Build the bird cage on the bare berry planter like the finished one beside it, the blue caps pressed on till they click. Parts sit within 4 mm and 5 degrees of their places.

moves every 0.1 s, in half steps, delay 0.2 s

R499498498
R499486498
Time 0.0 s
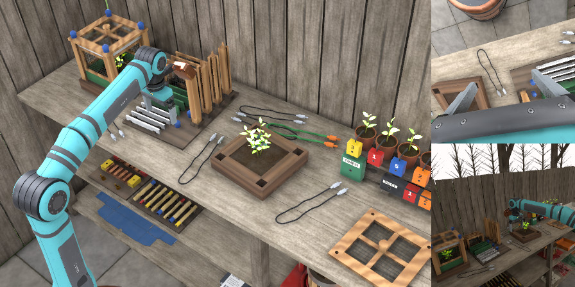C543 R429803609500600500424500565110

R499466498
R499434498
R499402498
R499376498
R499360496
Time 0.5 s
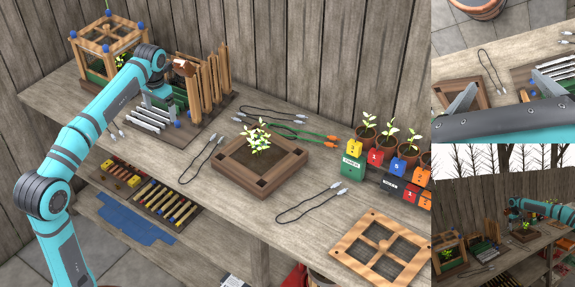C543 R429797610500600500424500565110

R499358496
R499362496
R499382498
R499406498
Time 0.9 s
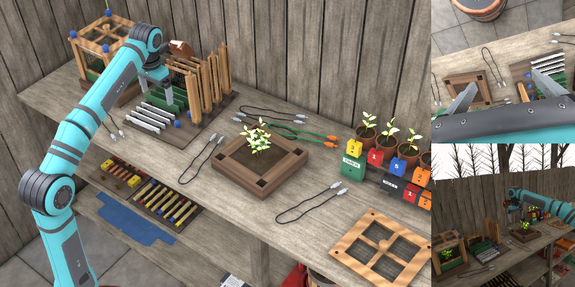C543 R429776609500600500424500565110

R499438498
hold
hold
hold
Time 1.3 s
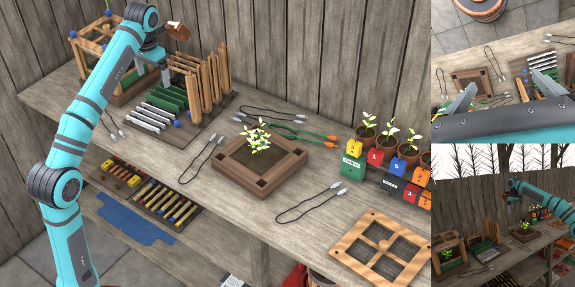C543 R429762610500600500424500565110

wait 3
R499496496
hold
hold
R499496496
hold
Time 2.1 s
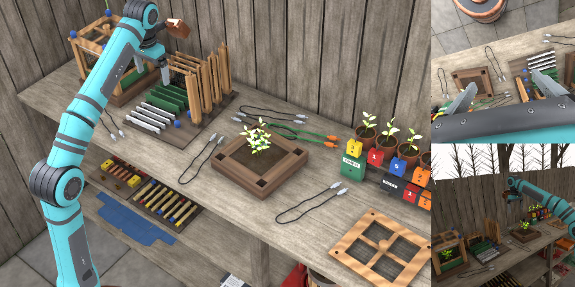C543 R429761609500600500424500565110

hold
E503501
E519507
E548517
E583530
E615541
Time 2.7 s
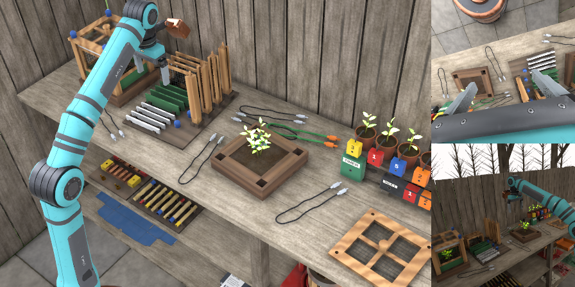C543 R429761609500600500424500565110

E635548
E641550
E632547
E608538
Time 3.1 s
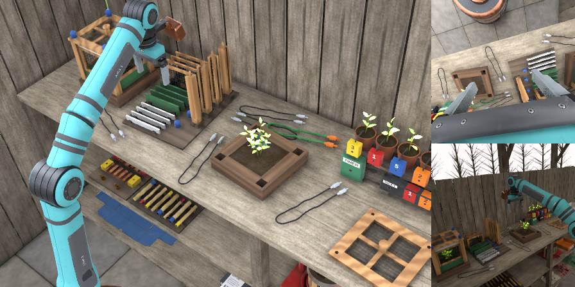C543 R429761609500600500424500565110

E572526
hold
hold
hold
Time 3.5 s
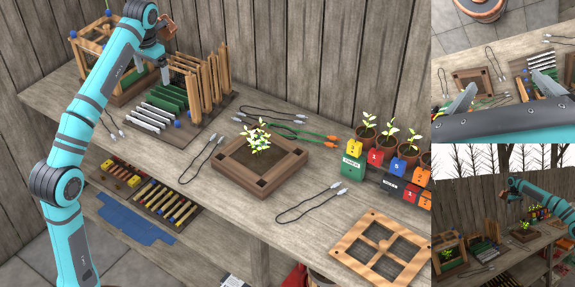C543 R429761609500600500424500565110

hold
hold
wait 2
E489510
E463532
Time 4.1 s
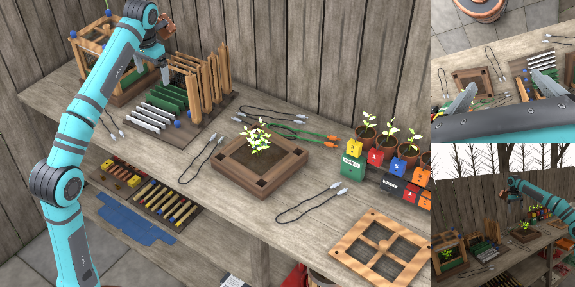C543 R429761609500600500424500565110

E428562
E396589
E377605
E377605
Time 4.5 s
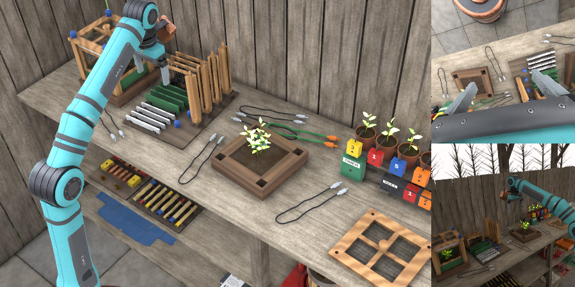C543 R429761609500600500424500565110

E396589
E430560
hold
hold
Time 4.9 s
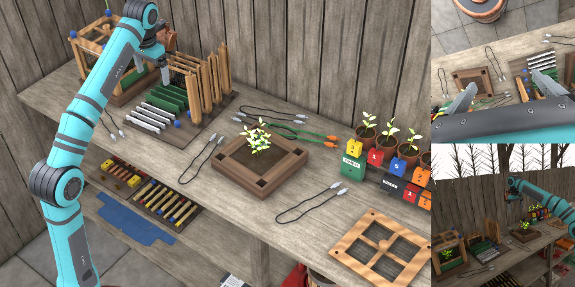C543 R429761609500600500424500565110

hold
hold
hold
hold
hold
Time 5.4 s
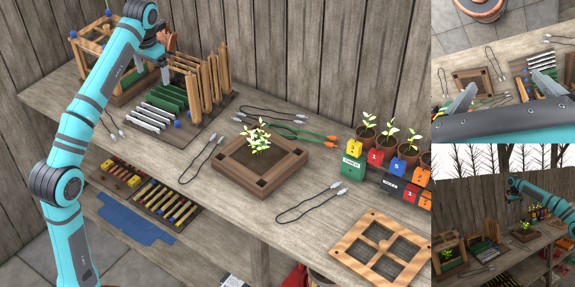C543 R429761609500600500424500565110

B504503500
B513510500
B524518500
B535526500
B543532500
B550537500
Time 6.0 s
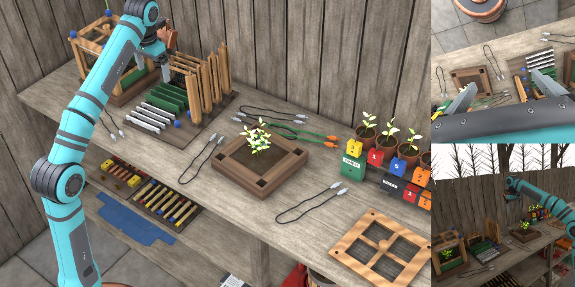C543 R430761617500600500424500565110

B553539500
B554540500
B552539500
B548536500
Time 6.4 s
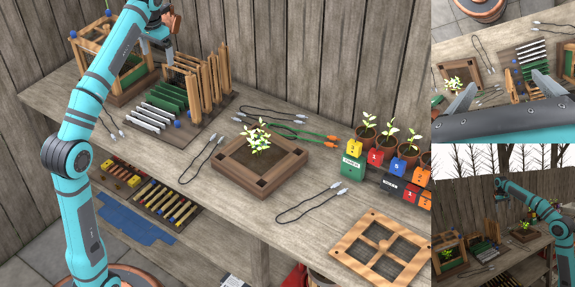C543 R432761643500600500424500565110

B541530500
B532524500
B522516500
B510508500
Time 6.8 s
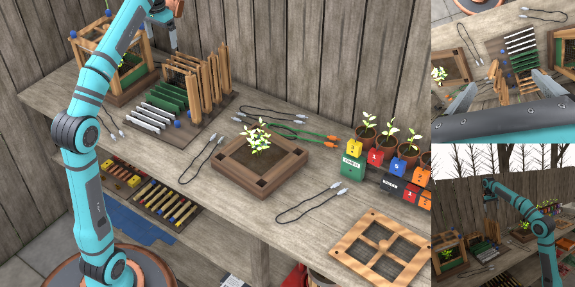C543 R433761664500600500424500565110

hold
hold
hold
hold
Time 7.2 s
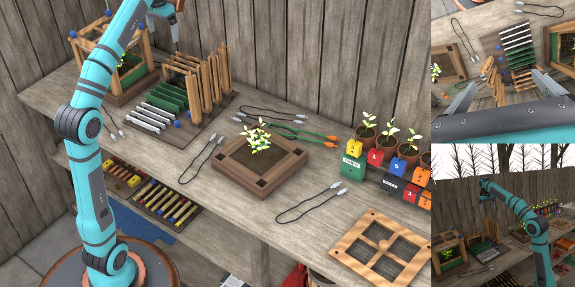C543 R433760670500600500424500565110

hold
hold
R508508493500498500460
R519524489500498500460
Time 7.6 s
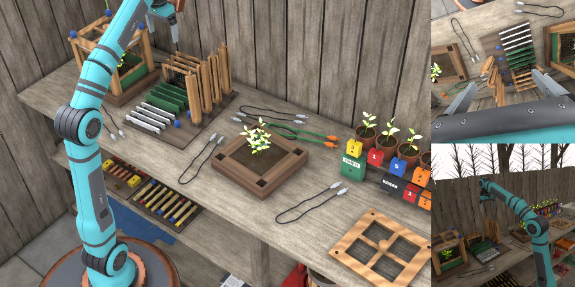C543 R433761670500600500424500565110

R536548480500496500460
R549570471500496500472
R560586465
R566596463
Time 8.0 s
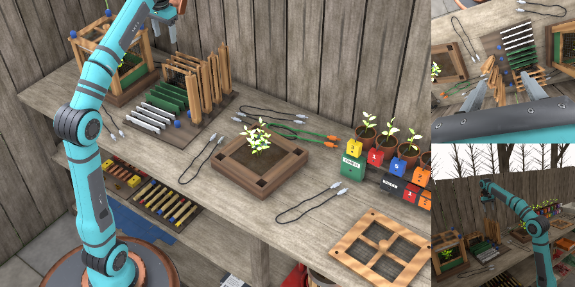C543 R437765669500600500423500564057

R567594465502496499500
R564588468502490499500
R551570477502488499500
R536552481500488500500
